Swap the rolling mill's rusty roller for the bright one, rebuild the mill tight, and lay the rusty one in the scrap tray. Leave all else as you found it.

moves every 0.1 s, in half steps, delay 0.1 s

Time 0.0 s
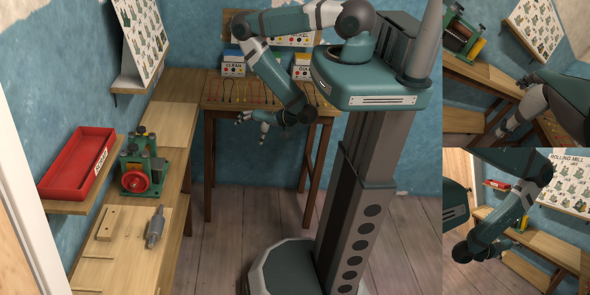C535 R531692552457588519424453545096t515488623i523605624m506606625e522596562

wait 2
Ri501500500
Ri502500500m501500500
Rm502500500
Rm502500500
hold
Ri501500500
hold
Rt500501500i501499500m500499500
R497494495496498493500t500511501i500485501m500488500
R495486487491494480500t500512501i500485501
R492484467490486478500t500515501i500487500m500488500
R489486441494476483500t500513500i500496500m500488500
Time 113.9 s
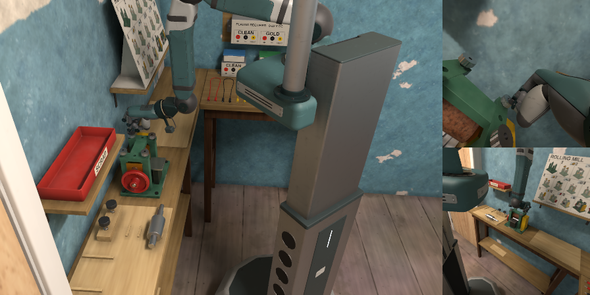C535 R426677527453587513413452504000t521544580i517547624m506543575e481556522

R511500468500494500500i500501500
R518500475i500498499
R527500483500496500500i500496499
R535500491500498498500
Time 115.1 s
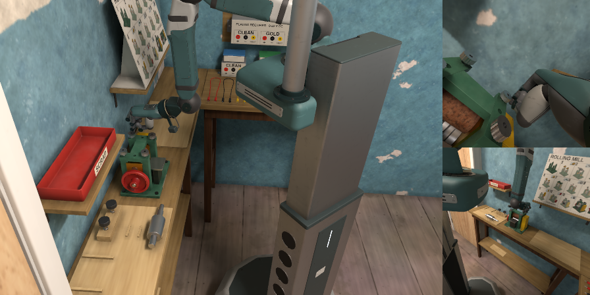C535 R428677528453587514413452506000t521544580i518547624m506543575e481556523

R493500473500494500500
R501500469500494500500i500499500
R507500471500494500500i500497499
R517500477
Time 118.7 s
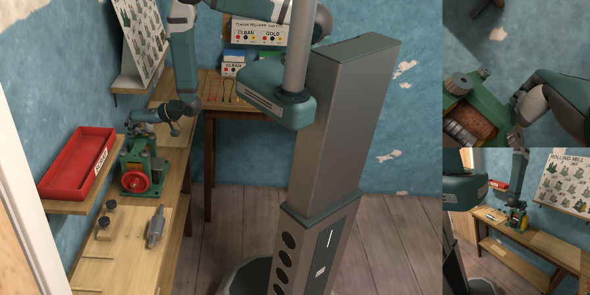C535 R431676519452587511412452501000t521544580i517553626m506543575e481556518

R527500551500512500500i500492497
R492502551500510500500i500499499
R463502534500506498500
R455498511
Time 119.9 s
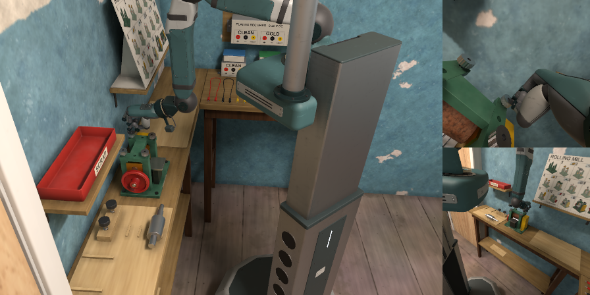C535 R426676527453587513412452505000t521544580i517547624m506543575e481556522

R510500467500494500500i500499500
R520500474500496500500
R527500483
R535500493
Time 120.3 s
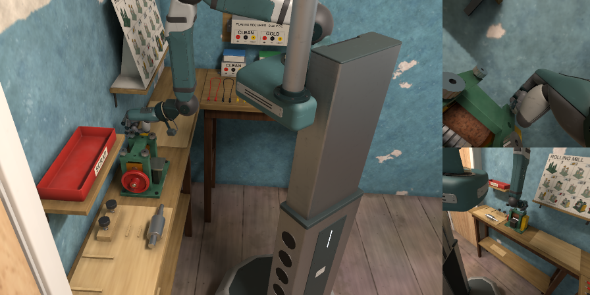C535 R427676521452587512412452501000t521544580i516553626m506543575e481556518

R540500504
R538500528500506500500i501494498
R526500553500512500500
R492502558500512500500i500496498
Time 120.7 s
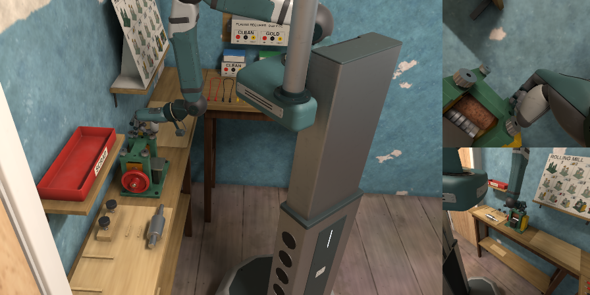C535 R435676523452587513413452503000t521544580i517548625m506543575e481555519

R464500536i499500500
R458498504500500500500i500501501
R468498485500496500500
R483500480500494500500
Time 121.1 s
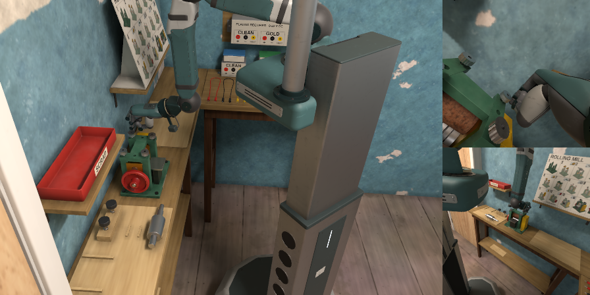C535 R428676528453587514413452506000t521544580i517548625m506543575e482556523

R493500473500494500500
R501500469500494498500i500499500
R509500469500494498500
R519500477500496500500i500496499
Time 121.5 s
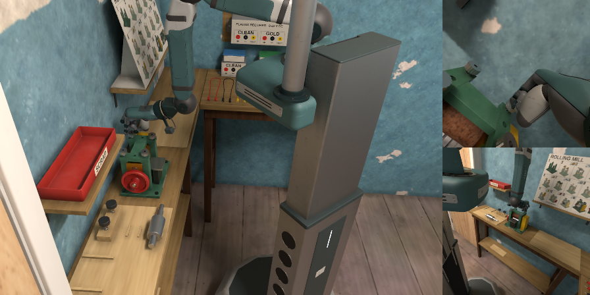C535 R426676523453587512412452502000t521544580i517552626m506543575e481555520

R525500484
R535500491
R542500504i501493498
R540500527500506500500i501492497
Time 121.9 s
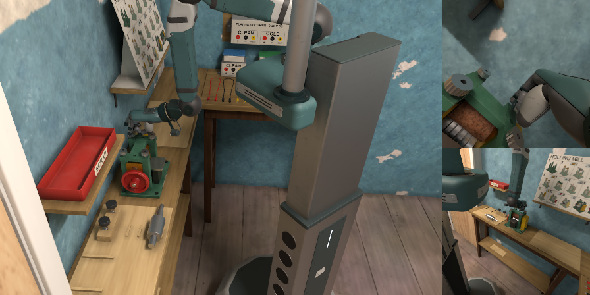C535 R431676519452587511412452501000t521544580i517553626m506543575e481555517

R528500553500512500500i501491497
R491502554500510500500i500497499
R463502534500506498500i500502501
R458500504500500500500
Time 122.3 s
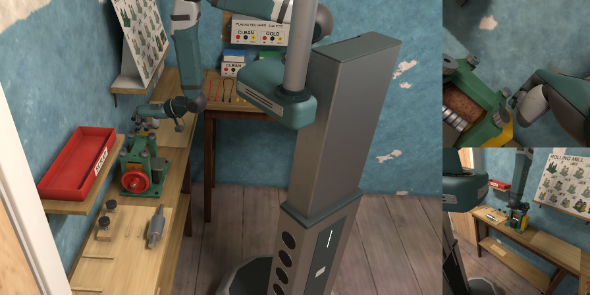C535 R432676529453587514413452506000t521544580i518545623m506543575e482555523

R468498485500496500500i500503501
R483498480500494500500
R496500474500494500500
R501500471500494500500
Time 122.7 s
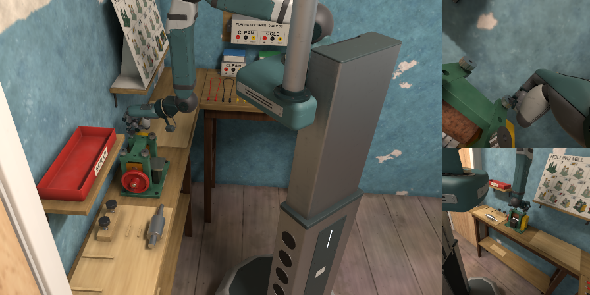C535 R426676526453587513412452504000t521544580i517549625m506543575e481555521

R508500473500494500500i500498499
R518500479
R525500484500496500500
R535500491i500497499
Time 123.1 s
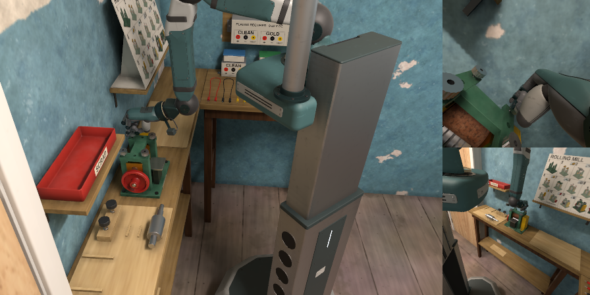C535 R427676521452587511412452501000t521544580i517550625m506543575e481555518

R542502504500502500500i500497499
R534500529500506500500
R517500545500510500500i500501500
R488500542500510500500
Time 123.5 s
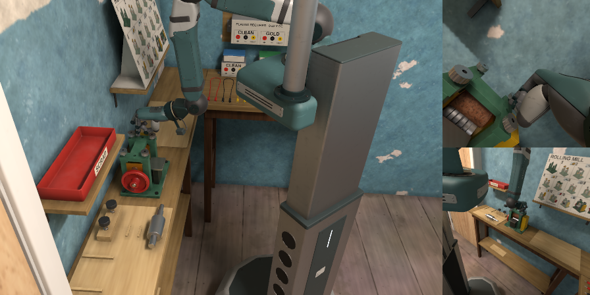C535 R435676524452587513413452503000t521544580i518545624m506543575e481555520

R465500531
R459500508
R466500488500496500500i499504501
R482500478500494500500
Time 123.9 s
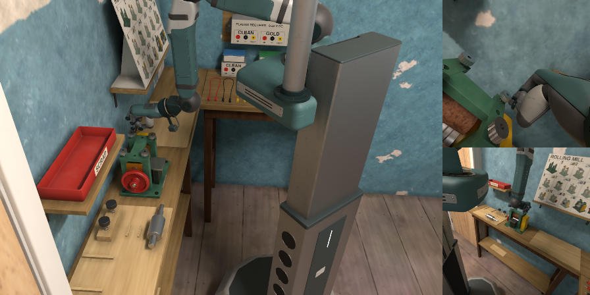C535 R428676528453587514413452506000t521544580i518545623m506543575e482555523

R495500472500494500500i500502501
R503500470500494498500i500501501
R508502473500494498500i500501500
R517502477500496500500i500498499
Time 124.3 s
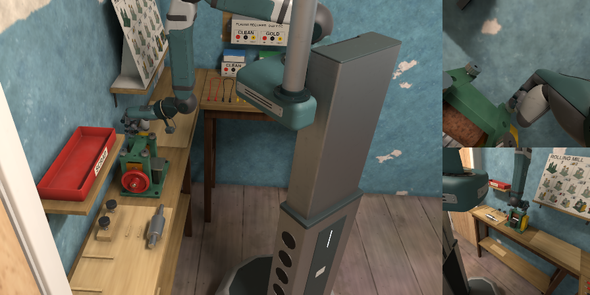C535 R426676523453587512412452502000t521544580i517550625m506543575e481555520

R525500484
R535500491i500499500
R540502504i500499500
R534502529500506500500
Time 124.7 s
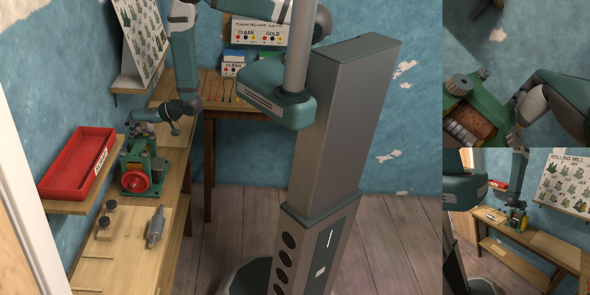C535 R431676520452587511412452501000t521544580i517547624m506543575e481555518

R520500547500510500500i499500500
R490500542500510500500i500499500
R465500531
R456500515
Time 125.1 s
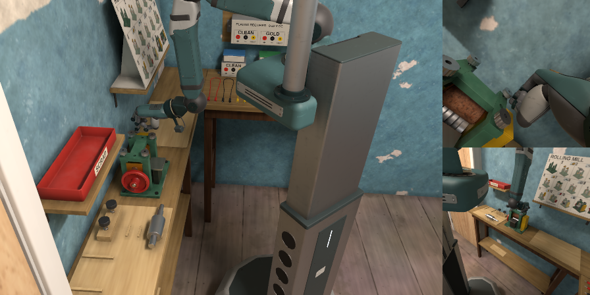C535 R432676528453587514413452506000t521544580i517548624m506543575e482555522

R461498501
R479498497
R494500500500500500500
R500500500
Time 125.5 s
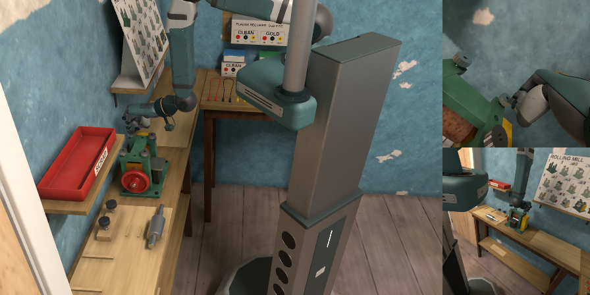C535 R426676529453587514413452506000t521544580i517547624m506543575e482555523

hold
R502496500
R509478496
R525460492497500497500
R554470487490504494500
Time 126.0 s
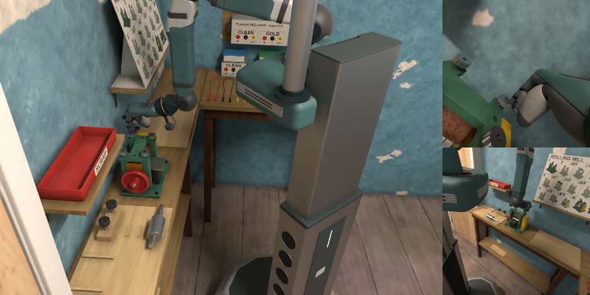C535 R426674529453587514413452506000t521544580i517547624m506543575e482553522

R577492485487506491500
R568514500487508489500
R545530514489510490500
R524532513
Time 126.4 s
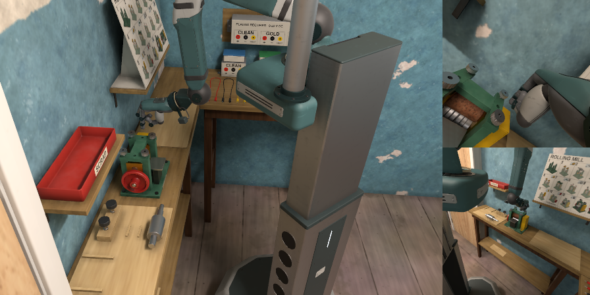C535 R440672526459591508410458513000t521544580i517547624m506543575e484547523

R508524506
R502512501500500498500
R500504500
R498500500500500500500
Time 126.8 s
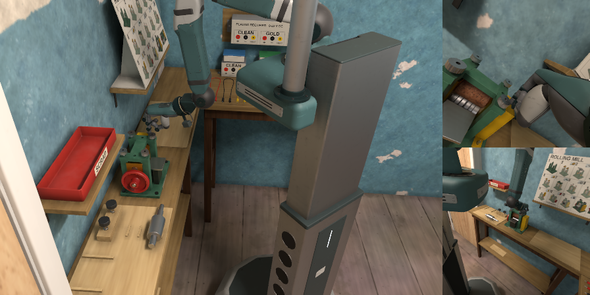C535 R443677528462592507410461517000t521544580i517547624m506543575e483552524

hold
hold
hold
R504500483500496500500
R504500466500492500500
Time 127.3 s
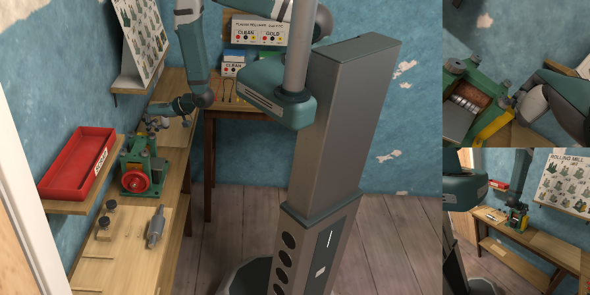C535 R443677528462592507409461517000t521544580i517547624m506543575e483552524

R503500464500492500500
R507500471500494500500i500498499
R517500477500496500500i500497499
R525498484500496500500i500497499
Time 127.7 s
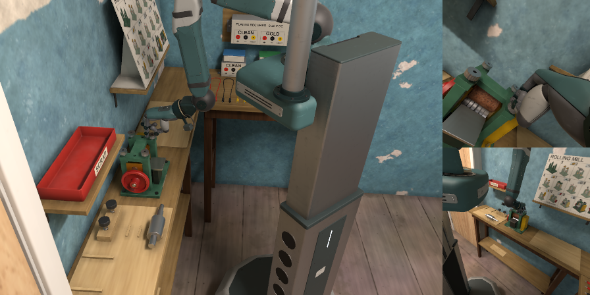C535 R444677521461592505409461512000t521544580i516553626m506543575e482552520

R535500491i501495499
R542500502500502500500i501492498
R540500527500508498500
R527498551500514498500i501486496
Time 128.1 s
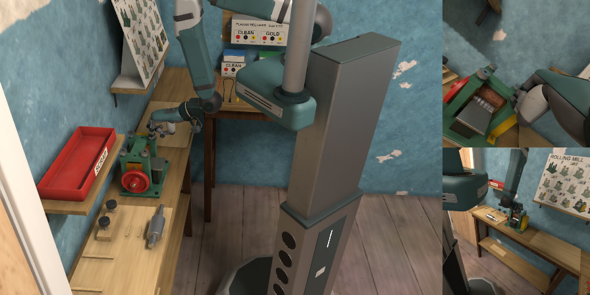C535 R449677518461592505409460511000t521544580i518557627m506543575e482553519

R502500565500514500500
R468502553500510500500i500496499
R458502513500502500500i500501500
R465498482500496500500
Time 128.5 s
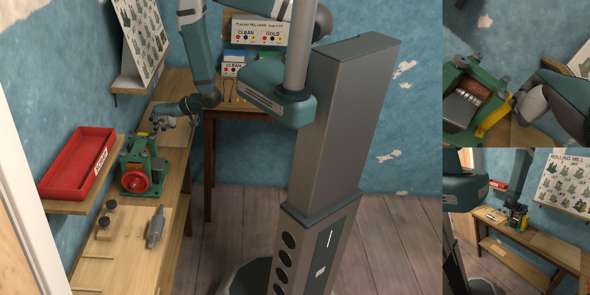C535 R447677529462592507410461518000t521544580i518545623m506543575e483552525

R481498474500494500500
R496498474500492500500i500502501
R503500472502492500500i499502501
R509500469500494500500i500499500
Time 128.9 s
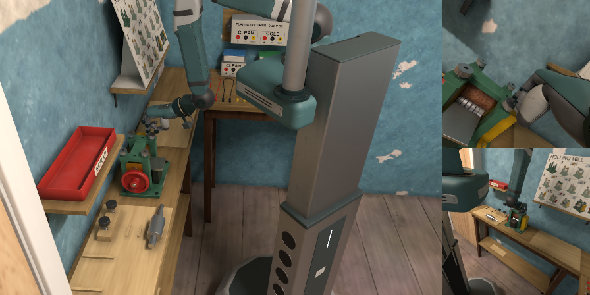C535 R443677524461592506409461514000t521544580i517550625m506543575e483552522

R518498475500496500500i500496499
R525498486500496500500
R533500494
R542500504500502498500i501493498
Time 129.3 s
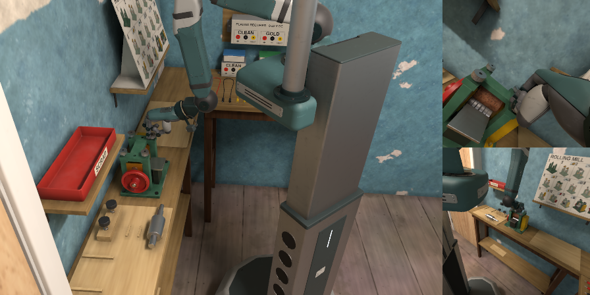C535 R446677519461592505409460511000t521544580i516553626m506543575e482552519

R542500527500508498500i501492498
R530500554500514500500i501492497
R493500555500512500500i500498499
R463500532500506500500i500502501
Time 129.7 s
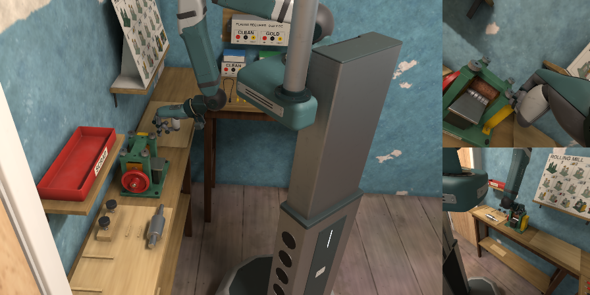C535 R452677526461592507409461517000t521544580i518545623m506543575e482553523

R457500502500500500500
R468498487500496500500
R483498480500494500500i500501500
R494500475500494500500
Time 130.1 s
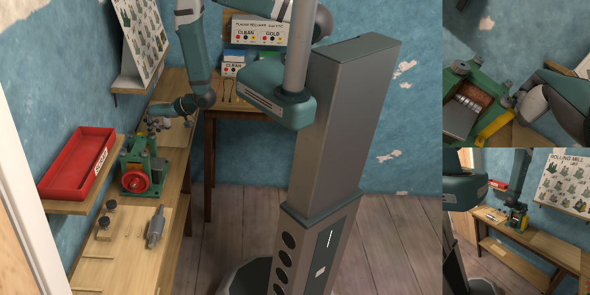C535 R444677526461592507409461516000t521544580i517548625m506543575e483551524

R502500473500494500500
R509500471500494500500i500497499
R518500475500494500500
R529500483i500496499
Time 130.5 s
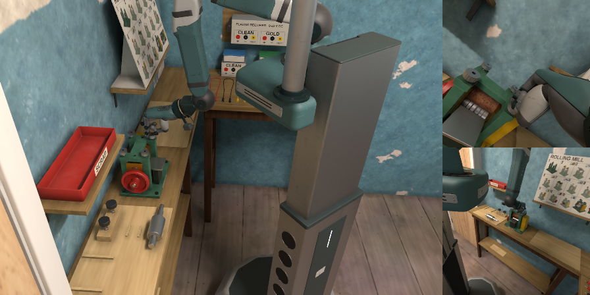C535 R443676521461592505409461512000t521544580i517551625m506543575e482551520

R537500493i500496499
R544500503500502498500i501494498
R540500527500508498500
R530500554500514500500i500493498
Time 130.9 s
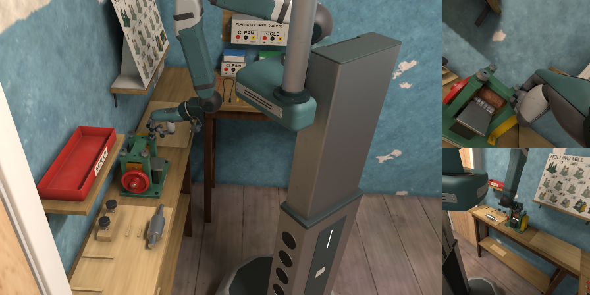C535 R450676519461592505409461512000t521544580i517551625m506543575e482552519

R493500555500512500500i500498499
R463500534i500501500
R458500504502500500500
R468500487500496500500i500501500
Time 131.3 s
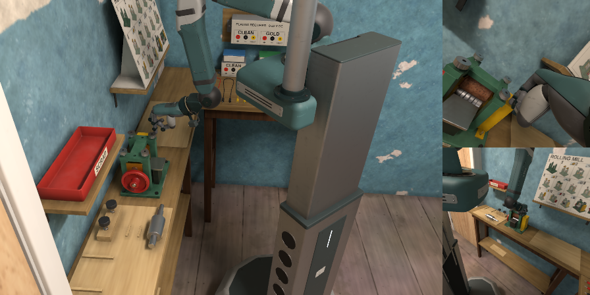C535 R447677528462592507410461518000t521544580i518546624m506543575e483552525

R483498480500494500500i500501501
R492498475500494500500
R499500471500494500500i500498500
R507500471500494500500i500498499
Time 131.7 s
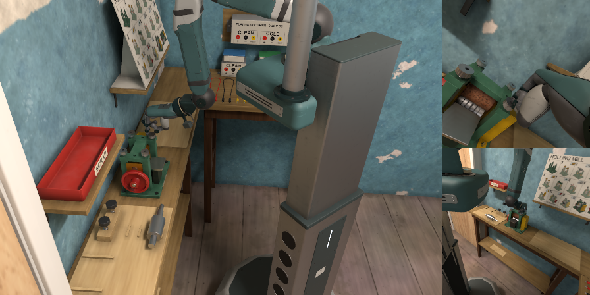C535 R443676524461592506409461514000t521544580i517552626m506543575e483551522

R517500477500494500500i500495499
R527500483i501495498
R537500491i501493498
R544500502500502500500i501494498
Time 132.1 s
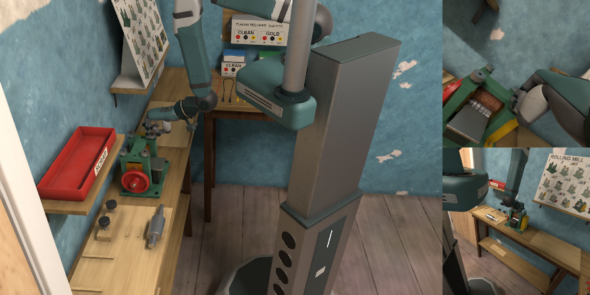C535 R446676519461592505409461511000t521544580i516555626m506543575e482551519

R540500527500508500500i501491498
R529498552500514498500
R498500560500512498500i500494498
R465500540500508500500i499500500
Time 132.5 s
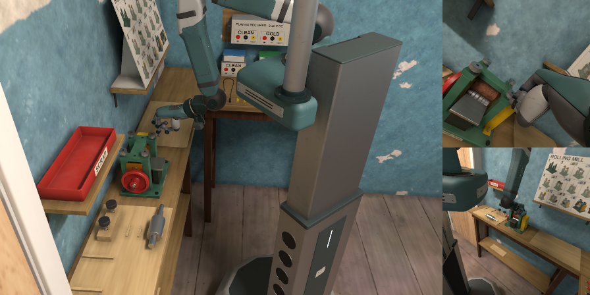C535 R452676525462592507409461517000t521544580i518546624m506543575e482552522

R453500512500502500500i500502501
R460498497502498500500
R481498499
hold
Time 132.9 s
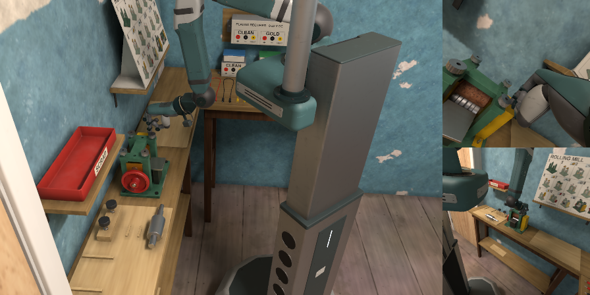C535 R443676528462592508410461517000t521544580i518548624m506543575e483551524

R500500500
hold
hold
hold
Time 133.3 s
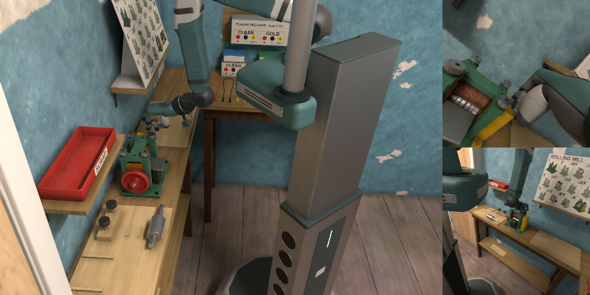C535 R443676528462592507409461517000t521544580i518548625m506543575e483551524

R502500483500496500500
R503500464500492500500
R503500464500492500500
R508500473500494500500i500497499
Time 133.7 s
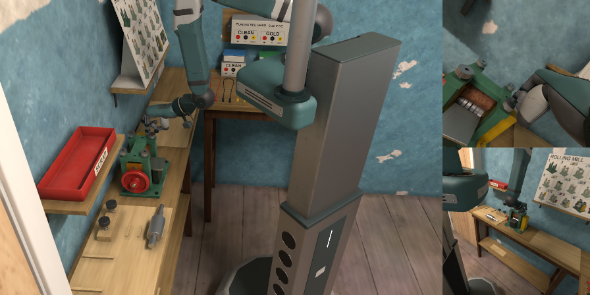C535 R443676523461592506409461513000t521544580i517551626m506543575e483551522

R517500477500496500500
R524500482i500495498
R535500491
R542500504i501490497
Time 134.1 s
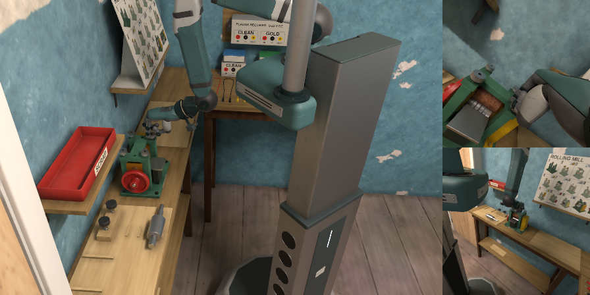C535 R446676519461592505409461511000t521544580i516555626m506543575e482551519

R540500529500508500500i502487496
R529498552500514498500i500491498
R504498565500514498500i499484495
R472500563500510500500
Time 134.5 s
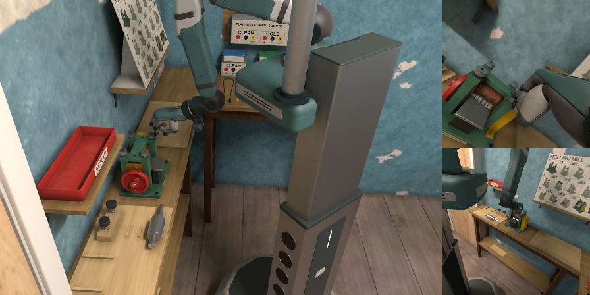C535 R451676522462592507409461515000t521544580i518548625m506543575e482552521

R461500524500502500500i500499500
R463500482500496500500i500502501
R478498470500494500500
R496498474500492500500i500502501
